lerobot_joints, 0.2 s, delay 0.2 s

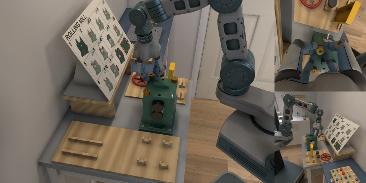R joints -17 -16 11 108 10 70 -165, 496 199 176, -10 -13 -99, -98 -15 12, 31, tips 0 -25 157, 26 0 158, 0 25 157, -25 0 157. Torso joints 590. Base. Camera -187 835 849, 60 -49 -63, -63 -77 0
{"j1.pos": -17.4, "j2.pos": -16.0, "j3.pos": 11.4, "j4.pos": 107.6, "j5.pos": 9.6, "j6.pos": 69.5, "j7.pos": -164.7, "grip.pos": 20, "thumb_x.pos": 0.0, "thumb_y.pos": -24.9, "thumb_z.pos": 156.8, "index_x.pos": 25.5, "index_y.pos": 0.0, "index_z.pos": 157.6, "middle_x.pos": 0.0, "middle_y.pos": 25.4, "middle_z.pos": 157.4, "ring_x.pos": -24.9, "ring_y.pos": 0.0, "ring_z.pos": 157.3, "t1.pos": 589.6, "forward.pos": 0.0, "left.pos": 0.0, "turn_left.pos": 0.0}

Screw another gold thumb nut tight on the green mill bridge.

{"j1.pos": -15.7, "j2.pos": -15.9, "j3.pos": 7.4, "j4.pos": 112.3, "j5.pos": 4.3, "j6.pos": 64.6, "j7.pos": -164.7, "grip.pos": 20, "thumb_x.pos": 0.0, "thumb_y.pos": -25.8, "thumb_z.pos": 157.8, "index_x.pos": 26.0, "index_y.pos": 0.0, "index_z.pos": 157.6, "middle_x.pos": 0.0, "middle_y.pos": 26.0, "middle_z.pos": 157.4, "ring_x.pos": -25.3, "ring_y.pos": 0.0, "ring_z.pos": 157.2, "t1.pos": 589.6, "forward.pos": 0.0, "left.pos": 0.0, "turn_left.pos": 0.0}
